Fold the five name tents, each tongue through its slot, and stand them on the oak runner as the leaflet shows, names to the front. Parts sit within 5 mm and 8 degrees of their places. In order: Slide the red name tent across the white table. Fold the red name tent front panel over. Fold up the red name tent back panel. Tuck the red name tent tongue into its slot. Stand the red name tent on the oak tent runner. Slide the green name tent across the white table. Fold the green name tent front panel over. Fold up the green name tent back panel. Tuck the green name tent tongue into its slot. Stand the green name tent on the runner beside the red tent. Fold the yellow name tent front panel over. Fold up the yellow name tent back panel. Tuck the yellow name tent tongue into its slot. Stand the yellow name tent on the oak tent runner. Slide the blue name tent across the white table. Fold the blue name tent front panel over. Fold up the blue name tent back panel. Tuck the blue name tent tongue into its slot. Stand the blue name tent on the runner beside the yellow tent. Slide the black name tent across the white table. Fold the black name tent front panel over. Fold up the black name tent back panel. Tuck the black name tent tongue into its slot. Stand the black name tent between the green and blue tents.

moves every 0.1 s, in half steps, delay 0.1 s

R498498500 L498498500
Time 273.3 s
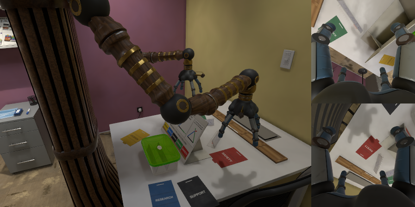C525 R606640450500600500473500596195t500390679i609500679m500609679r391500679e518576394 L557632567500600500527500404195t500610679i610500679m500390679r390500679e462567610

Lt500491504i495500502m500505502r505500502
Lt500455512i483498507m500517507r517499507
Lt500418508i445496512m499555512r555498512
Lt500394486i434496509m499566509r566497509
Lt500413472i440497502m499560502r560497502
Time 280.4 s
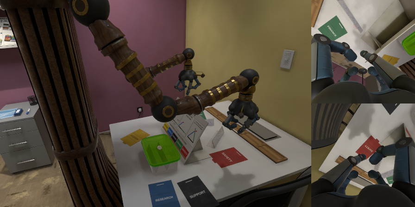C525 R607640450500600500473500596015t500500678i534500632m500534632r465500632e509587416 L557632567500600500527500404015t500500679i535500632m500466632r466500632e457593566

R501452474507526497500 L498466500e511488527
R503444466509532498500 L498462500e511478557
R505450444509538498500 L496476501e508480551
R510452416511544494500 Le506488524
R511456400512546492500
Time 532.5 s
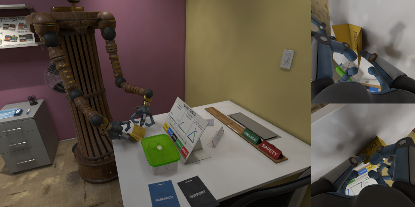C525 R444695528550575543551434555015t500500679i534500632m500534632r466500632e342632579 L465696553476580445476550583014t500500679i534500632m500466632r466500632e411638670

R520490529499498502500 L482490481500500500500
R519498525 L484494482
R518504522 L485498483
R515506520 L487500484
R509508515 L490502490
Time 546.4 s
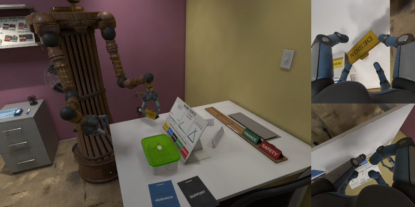C525 R413669502549576543551435556014t500500679i534500632m500534632r466500632e339630568 L489676593500600499426501567126t500573679i568500679m500427679r432500679e418636666

L559496600i501500500m500504500r499500500
L560496598t500497500
L560498598i502500500m500503500r498500500
L562496600i502500500r498500500
L562496600t500498499i502500500m500502499
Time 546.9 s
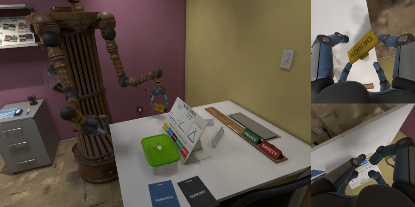C525 R413669502549576543551435556014t500500679i534500632m500534632r466500632e340630568 L507676621500600499426501567126t500573679i569500679m500427679r432500679e421637671

L560496598
L560494598t500498500m500504500
L560494598i499500500
L560496598
L560494598t500496500i498500500m500505500r501500500
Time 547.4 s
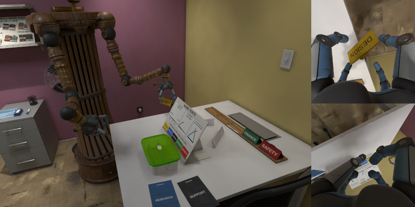C525 R413669502549576543551435556014t500500679i534500632m500534632r466500632e340630568 L525675648500600499426500567126t500573679i570500679m500427679r431500679e429635674

L558494597i498500500m500506500r502500500
L560494598
L560494598m500505500r501500500
L558494597t500497500i501500500m500504500r499500500
L558494597501498498500t500498500i502500500m500503500
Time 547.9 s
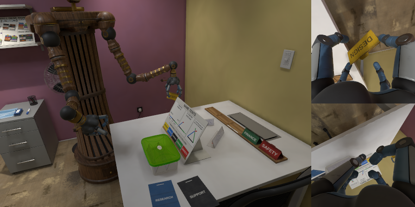C525 R413669502549576543551435556014t500500679i534500632m500534632r466500632e340630568 L542674675500600499426500567126t500572679i568500679m500427679r432500679e443630678

L558494597r498500500
L560492598i502500500
L560492598i501500500e561462538
L558492597t500497500i499500500m500505500r501500500
L558494597t500496500i497500500m500506500r503500500
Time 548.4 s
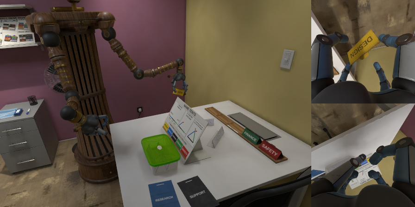C525 R413669502549576543551435556014t500500679i534500632m500534632r466500632e339630568 L560673702499600499426500567126t500573679i570500679m500427679r431500679e461620687

L560494596t500495500
L560492596
L555492589t500497500i501500500m500505500r499500500
L533492554m500504499
L509494517t500498499i502500500m500503499r498500500
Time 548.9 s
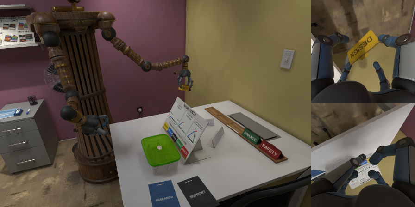C525 R413669502549576543552435556014t500500679i534500632m500534632r466500632e339630568 L577672728499600499426500567126t500572679i568500679m500427679r433500679e477604699

L497496498i502500500r498500500
Lt500498500i502500500m500503500
hold
Lt500498500r499500500
Li499500500m500505500r501500500
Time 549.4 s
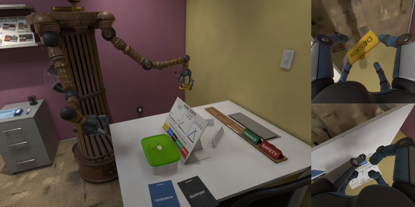C525 R413669502549576543551435556014t500500679i534500632m500534632r466500632e339630568 L577672728500600500426500567127t500573679i570500679m500427679r431500679e477605698

L497498498t500497500i498500500m500506500
Lt500496500r502500500
Lm500505500
Lt500497500m500504500r500500501
Li501500500m500503500r499500500
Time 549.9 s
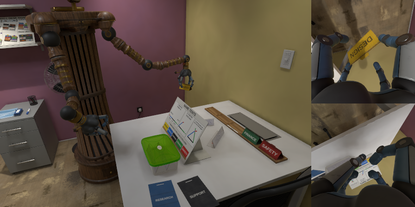C525 R413669502549576543551435556014t500500679i534500632m500534632r466500632e339630568 L577672728500600500426500567126t500572679i568500679m500427679r432500679e477605698

Lt500498500i502500500r498500500 B500503496
Lm500502500 B502513484
B504526468
Lt500497500i499500500m500504500r501500500 B506536454
Lt500496500i497500500m500506500r503500500 B507542447
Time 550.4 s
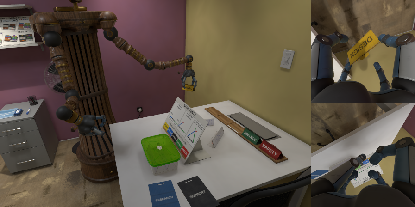C525 R406669501553576538556435551014t500500679i534500632m500534632r466500632e340629574 L590672711501600500432501573126t500573679i570500679m500427679r431500679e488605691

Lm500507500 B507544446
Lm500506500 B507540450
Li501500500m500504500r499500500 B505531460
Lt500497500 B503519475
Lt500498500i502500500m500503500r498500500 B501508488
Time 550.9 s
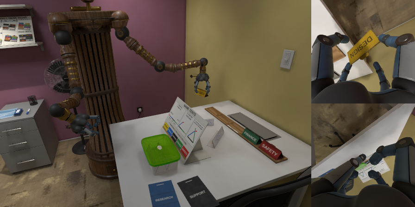C525 R397669503558576529564435541014t500500679i534500632m500534632r466500632e342630585 L613673680500600500445500583126t500572679i568500679m500427679r432500679e507606676

Li502500500r498500500 B499509486
Li502500500m500502500 B497521471
Li501500500m500503500 B496534456
Lt500497500i499500500m500505500r501500500 B496542447
Lt500496500i497500500m500507500r503500500 B496545444
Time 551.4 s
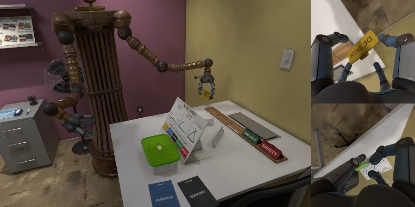C525 R385669507562576521569435533014t500500679i534500632m500534632r466500632e342630596 L622672655500600500456501590126t500572679i570500679m500427679r431500679e518605665

B496542447
Li499500500m500505500r501500500 B497534456
Lt500497500i501500500m500504500r499500500 B498522470
Li502500500m500503500r498500500 B499509487
Lt500498500
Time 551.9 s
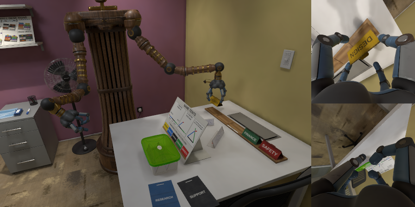C525 R376669514564576512573435523014t500500679i534500632m500534632r466500632e345630608 L631673627500600500469500595126t500572679i568500679m500427679r432500679e529606652

Li502500500m500503500r498500500
hold
hold
Lt500496499i498500500m500506499r502500500
Li497500500m500507499r503500500
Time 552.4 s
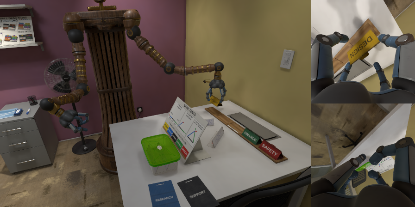C525 R376669514564576512573435523014t500500679i534500632m500534632r466500632e345630608 L631672628500600500469500595126t500572679i570500679m500427679r431500679e529605652

Li497500500
Li499500500m500505500r501500500
Lt500497500i501500500m500504500r499500500
L496502501i502500500m500503500r498500500
L486530502503500494500t500498500m500503500
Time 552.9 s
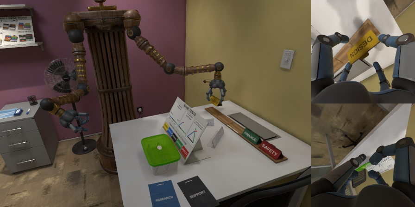C525 R376669514564576513573435523014t500500679i534500632m500534632r466500632e345630608 L631673628500600500469500595126t500573679i568500679m500427679r432500679e529605652

L476560500505498491500i502500500m500502500r498500500
L480570499503498492500
L492562501
L496538501m500503500
L498510502t500497500i499500500m500504500r501500500
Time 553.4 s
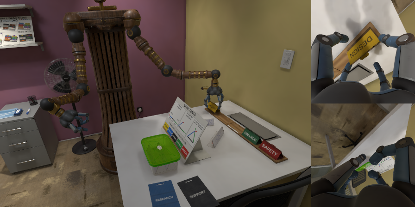C525 R376669514564576512573435523014t500500679i534500632m500534632r466500632e345630608 L628689628505600502468499595126t500573679i570500679m500427679r431500679e524611653

Lm500505500
hold
Lm500504500
Lm500503500
L498496502t500498500i501500500r499500500
hold
L498496502m500502500
Lm500503500
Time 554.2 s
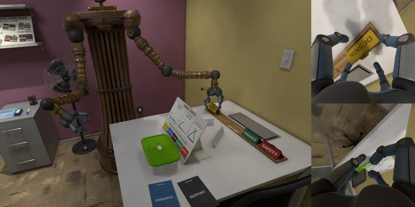C525 R376669514564576513573435523014t500500679i534500632m500534632r466500632e345630608 L628688628505600502468500595126t500573679i570500679m500427679r431500679e523611653

Lt500497500i499500500m500505500r501500500
L498496502t500496500i498500500r502500500
L498500502
L500510502i499500500r501500500
L500516502t500497500i501500500m500504500r499500500
L498514502t500498500m500503500
L496510501i502500500r498500500
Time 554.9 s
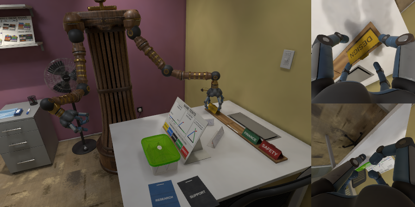C525 R376669514564576512573435523014t500500679i534500632m500534632r466500632e345630608 L628692628505600502468500595126t500572679i569500679m500427679r432500679e524610653

hold
L498498502t500498500m500502500
Lm500503500
Lt500497500i498500500m500505500r502500500
Lt500498500i499500500m500503500r501500500
Lt500500499i501500500m500499500r499500500
Lt500501500
Lt500502500i503500500m500498500r497500500
Lt500503500i503500500m500498500r497500500
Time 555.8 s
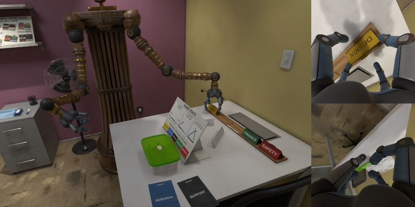C525 R376669514564576513573435523014t500500679i534500632m500534632r466500632e345630608 L628693628505600502468500595129t500574679i571500679m500426679r430500679e524610653

Li503500500m500497500r497500500
Lt500501500i504500500m500499500r495500500
hold
hold
hold
L498490502
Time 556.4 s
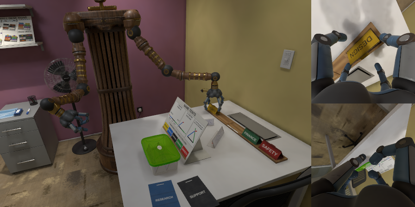C525 R376669514564576513573435523014t500500679i534500632m500534632r466500632e345630608 L628693628505600502468500595133t500576679i575500679m500424679r425500679e524610653

L498476502
L498462500
L498448500
L498432502
L498418502
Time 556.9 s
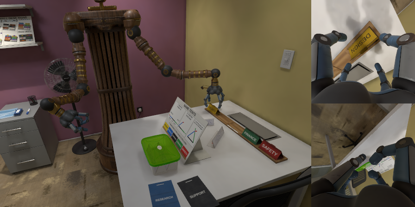C525 R376669514564576513573435523014t500500679i534500632m500534632r466500632e345630608 L628681628505600502468500595133t500576679i575500679m500424679r424500679e523611653

L498432500
L498466500
hold
hold
Lt500499500m500501500
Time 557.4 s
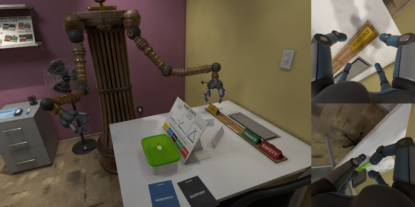C525 R376669514564576513573435523014t500500679i534500632m500534632r466500632e345630608 L628673628505600502468500595133t500576679i575500679m500424679r424500679e523611652

Lt500484505i494499503m500506503r506500503
Lt500456506i482498509m499519508r518499508
Lt500431498i466496510m499534510r533497510
Lt500420479i466496507m499534507r533497507
Lt500443477i476497502r525498503
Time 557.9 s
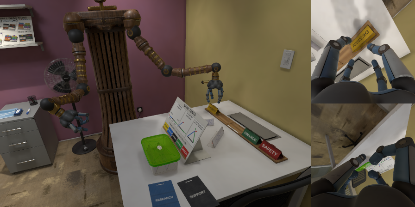C525 R376669514564576512573435523014t500500679i534500632m500534632r466500632e345630608 L628673628505600502468500595032t500503679i548496690m499451690r451497690e523610652

Li489498500m500511500r513499500
Lt500492494i492499499m500508499r508500499
Lt500499500i492501496m500508496r508500496
Lt500508506i489503482m500511482r510502482
Lt500515510i494504460m501507460r506503460
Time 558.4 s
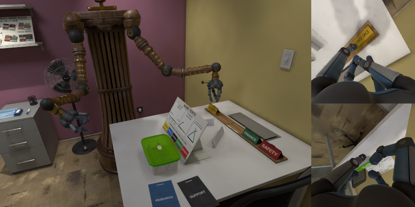C525 R376669514564576513573435523014t500500679i534500632m500534632r466500632e345630608 L628672628505600502468500595000t500476664i527496683m499472684r473497683e523610652

Lt500521513i507504451m501495451r494503451
Lt500518512i513502464m501502459r488501464
Lt500514509i510501484m500499479
Lt500506504i505500495m500495496r495500495
Lt500504502m500496496
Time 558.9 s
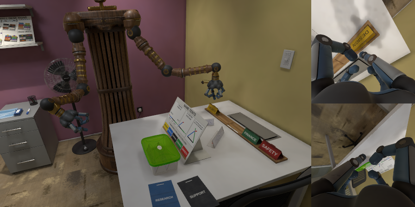C525 R376669514564576513573435523014t500500679i534500632m500534632r466500632e345630608 L628672628505600502468500595011t500498678i533500633m500467636r467500633e523610652

R492500499500502500500
R458508484502516502500
R420516466503530505500
R403518459503534507500
R403518458503536507500
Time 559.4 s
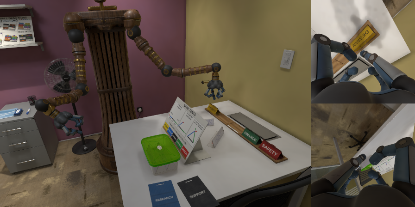C525 R362672507563578503577437508014t500500679i534500632m500534632r466500632e342629606 L628672628505600502468500595015t500500679i534500632m500466632r466500632e523611652

R405518458503536507500
R405518460503536508500
R405518460503536508500
R405518458503538508500
R403518457503538508500
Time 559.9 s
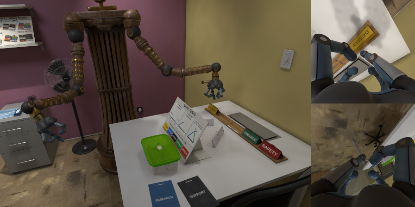C525 R335678495556582485578442478014t500500679i534500632m500534632r466500632e336627601 L628673628505600502468500595015t500500679i534500632m500466632r466500632e523610652

R405520458503536508500e488484472
R405520458503536508500
R407518458503536508500
R405518458503538508500
R405518458503538510500
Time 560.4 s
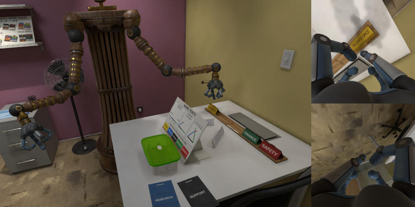C525 R308684483543585472569448449014t500500679i534500632m500534632r466500632e330622593 L628673628505600502468500595015t500500679i534500632m500466632r466500632e524610652

R405518458503536510500
R413516461503534508500
R447510476501522506500
R481502491
hold
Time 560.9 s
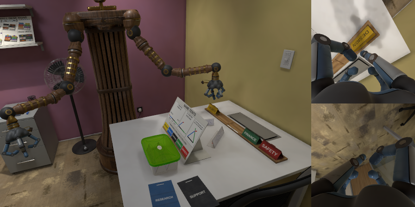C525 R291687475532588465558453433014t500500679i534500632m500534632r466500632e324617587 L628672628505600502468500595015t500500679i534500632m500466632r466500632e524610652

hold
B500499501
B501493507
B502482519
B504469532
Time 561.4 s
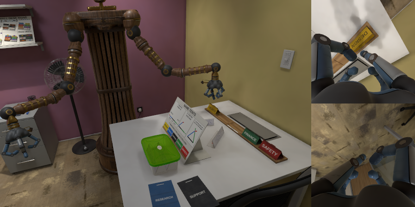C525 R294687471532588465560453435014t500500679i534500632m500534632r466500632e324617584 L627673633505600502465499594015t500500679i534500632m500466632r466500632e521610655

B506457543
R494502501 B508449551
B509443558
B510440561
B510440562
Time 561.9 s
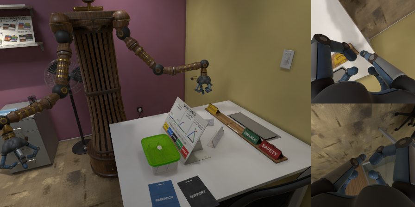C525 R312687444538588473572453449014t500500679i534500632m500534632r466500632e320617561 L605672670504600503447499585015t500500679i534500632m500466632r466500632e499610670

B510444559
B509449553
B507457544
B504468533
B502481521
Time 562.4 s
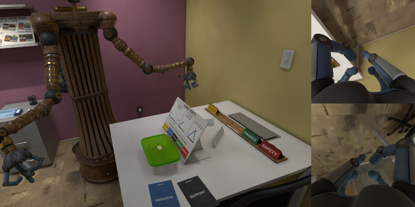C525 R335688422543588481580453463014t500500679i534500632m500534632r466500632e321617539 L581672698504600504432500574015t500500679i534500632m500466632r466500632e476610679

B501492509
B501492509
B501482519
B502468533
B504457543
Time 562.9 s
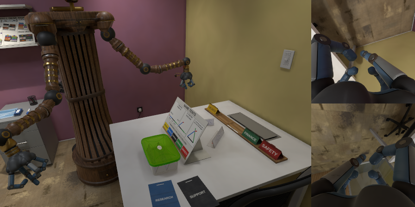C525 R347686417544588483583453469014t500500679i534500632m500534632r466500632e323617532 L572674711503600504427499568015t500500679i534500632m500465632r466500632e467610683

B505448552
B506442558
B507439562
B508439563
B507442561
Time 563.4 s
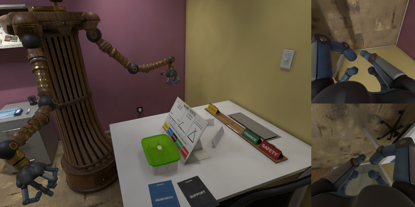C525 R377687400547588494587453488014t500500679i534500632m500534632r466500632e329617507 L531672737502600505414500550015t500500679i534500632m500465632r466500632e436610687

B506447556
B505454548
B503464538
B502476525
B501489512
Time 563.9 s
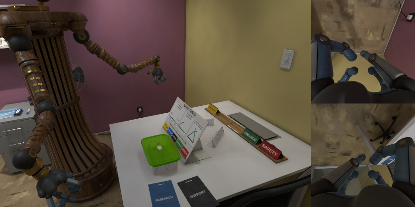C525 R403688393547588502588453503014t500500679i534500632m500534632r466500632e338617491 L499672751502600505406500535015t500500679i535500632m500465632r466500632e414610686

B501493508
B502485517
B504470532
B507457544
B509448553
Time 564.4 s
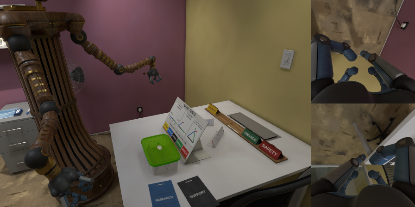C525 R419687393547588506588453512014t500500679i534500632m500534632r466500632e345617483 L480673758501600505403499526015t500500679i534500632m500465632r466500632e402611684

B510443558
B510442560
B510446558
B509453552
B507462542
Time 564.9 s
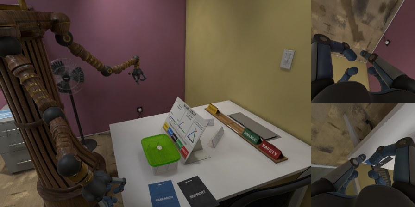C525 R456687393544588516583453530014t500500679i534500632m500534632r466500632e364617466 L436672762500600505400500505015t500500679i535500632m500465632r466500632e375610675

B504474528
B502488513
B499493509
B496484517
B493469531
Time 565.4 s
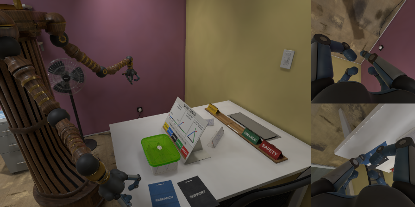C525 R468687397543588519581453537014t500500679i534500632m500534632r466500632e370617461 L420674764499600505400499497015t500500679i535500632m500465632r466500632e366610670

B491457543
B490448551
B490443555
B490442557
B490446555
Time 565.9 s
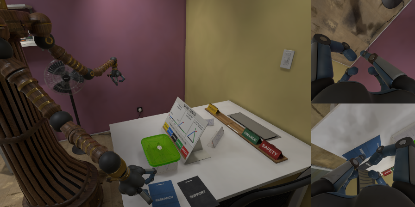C525 R489687404538588528572453551014t500500679i534500632m500534632r466500632e381617450 L370672755498600505403500477015t500500679i535500632m500465632r466500632e336610654

B491453548
B493462538
B495474527
B497489513
hold
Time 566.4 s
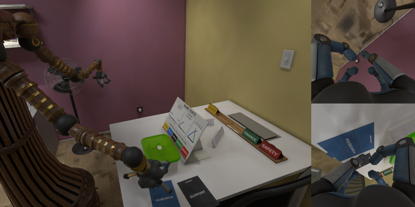C525 R502688412534588532565453560014t500500679i534500632m500534632r466500632e389617444 L339671745498600505406500465015t500500679i535500632m500465632r466500632e318610641

hold
hold
hold
hold
hold
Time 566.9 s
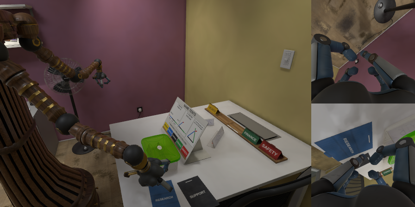C525 R502687413534588532565453560014t500500679i534500632m500534632r466500632e388617444 L339672746498600505406500465015t500500679i535500632m500465632r466500632e318610641

L498498498
hold
hold
R492530490
R483560483
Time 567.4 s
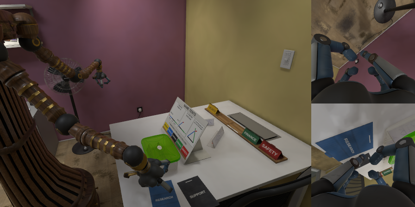C525 R501690413534588532565453560014t500500679i534500632m500534632r466500632e388617444 L339673746498600505406500465015t500500679i535500632m500465632r466500632e318610641

R481568482
R484558485
R490542490
R490526496
R470512487
